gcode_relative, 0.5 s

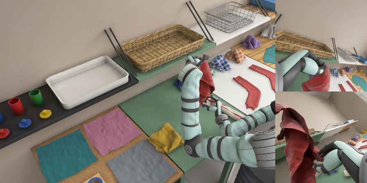R 501 7 172, 93 36 4, 32 -87 38, 30, tips 13 18 104, 18 60 105, 4 61 105. L 520 54 429, 0 -94 -34, -100 0 0, 0, tips 12 -35 104, 19 -40 105, 4 -37 103. Base. Camera -69 796 1028, 64 -42 -65, -58 -81 -4

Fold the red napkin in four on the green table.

T1 G91 G1 X0.0 Y0.0 Z0.0 A0.0 B0.0 C0.0 S12.0
T1 M100 (thumb) 0.0 6.7 0.2
T1 M100 (index) 0.0 -9.8 0.3
T1 M100 (middle) 0.0 -10.4 0.6
